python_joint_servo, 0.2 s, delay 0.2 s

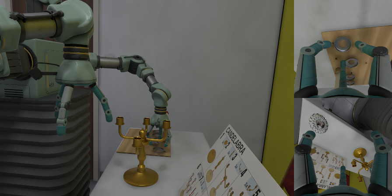R joints 101 72 -79 133 -119 130 106, 329 -329 309, 0 0 -100, 0 100 0, 142, tips 0 -82 147, 71 41 147, -71 41 147. L joints 92 33 -121 90 -107 70 -119, 521 211 59, -1 0 -100, -91 -42 1, 69, tips 0 43 147, 37 -21 147, -37 -21 147. Torso joints 364. Base. Camera 551 -845 464, -9 98 -17, 99 10 4
right.servo_j([1.768, 1.254, -1.375, 2.314, -2.083, 2.271, 1.852])
right.gripper.move(0.142)
right.move_thumb(0.000, -0.082, 0.147)
right.move_index(0.071, 0.041, 0.147)
right.move_middle(-0.071, 0.041, 0.147)
left.servo_j([1.609, 0.579, -2.118, 1.578, -1.875, 1.230, -2.069])
left.gripper.move(0.069)
left.move_thumb(0.000, 0.043, 0.147)
left.move_index(0.037, -0.021, 0.147)
left.move_middle(-0.037, -0.021, 0.147)
torso.move(0.364)
base.move(0.000, 0.000, 0.000)

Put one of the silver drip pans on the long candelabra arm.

left.servo_j([1.539, 0.559, -2.120, 1.525, -1.895, 1.178, -2.059])
